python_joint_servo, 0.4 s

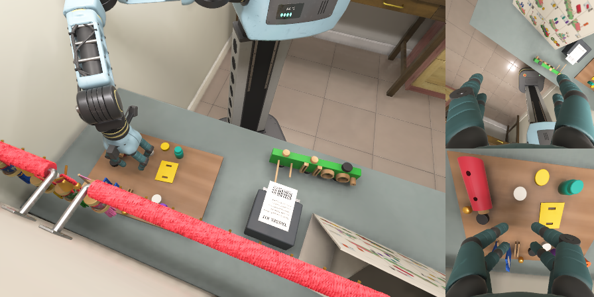R joints 83 103 -99 107 87 -73 -61, 335 -516 867, 2 1 -100, 42 91 2, 35, tips 18 -25 131, 19 26 131, -19 26 131, -19 -26 131. L joints 139 11 -139 40 -35 109 -74, 539 205 1262, 0 0 -100, 0 -100 0, 112, tips 19 66 131, 19 -66 131, -19 -66 131, -19 66 131. Torso joints 682. Base. Camera 694 -369 1463, -49 14 -86, 23 97 3
right.servo_j([1.455, 1.802, -1.730, 1.869, 1.519, -1.277, -1.068])
right.gripper.move(0.035)
right.move_thumb(0.018, -0.025, 0.131)
right.move_index(0.019, 0.026, 0.131)
right.move_middle(-0.019, 0.026, 0.131)
right.move_ring(-0.019, -0.026, 0.131)
left.servo_j([2.435, 0.196, -2.420, 0.698, -0.605, 1.897, -1.283])
left.gripper.move(0.112)
left.move_thumb(0.019, 0.066, 0.131)
left.move_index(0.019, -0.066, 0.131)
left.move_middle(-0.019, -0.066, 0.131)
left.move_ring(-0.019, 0.066, 0.131)
torso.move(0.682)
base.move(0.000, 0.000, 0.000)

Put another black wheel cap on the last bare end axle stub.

right.servo_j([1.495, 1.822, -1.828, 1.605, 1.579, -1.215, -1.423])
left.servo_j([2.434, 0.205, -2.409, 0.715, -0.617, 1.889, -1.276])
torso.move(0.685)
